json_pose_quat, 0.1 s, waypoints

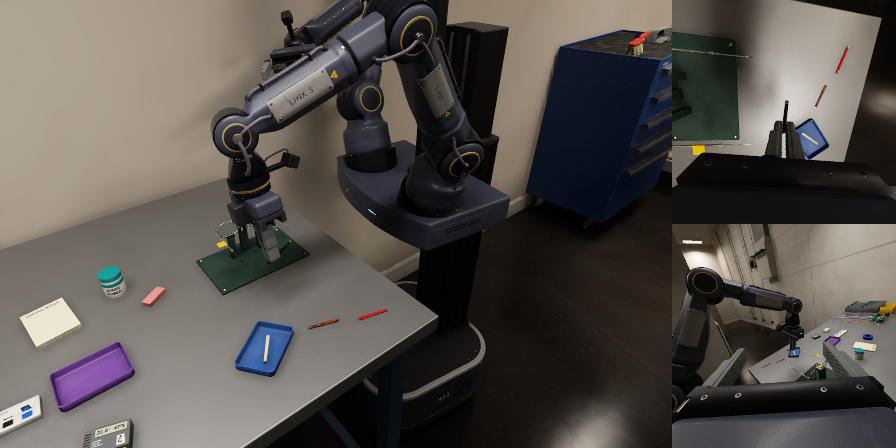R 318 -75 343, 49 87 -7, 86 -49 -11, 110. L 519 264 119, -10 14 -99, -15 98 15, 5. Camera 687 869 570, -37 -75 -54, -89 46 -4
{"right": {"position": [0.318, -0.075, 0.343], "rotation": [0.375, -0.650, -0.335, -0.569], "gripper": 0.110}, "left": {"position": [0.519, 0.264, 0.119], "rotation": [0.044, 0.076, -0.993, -0.073], "gripper": 0.005}}

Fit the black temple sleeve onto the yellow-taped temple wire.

{"right": {"rotation": [0.375, -0.650, -0.335, -0.570]}, "left": {"position": [0.527, 0.270, 0.119], "rotation": [0.008, 0.262, -0.960, -0.100], "gripper": 0.000}}
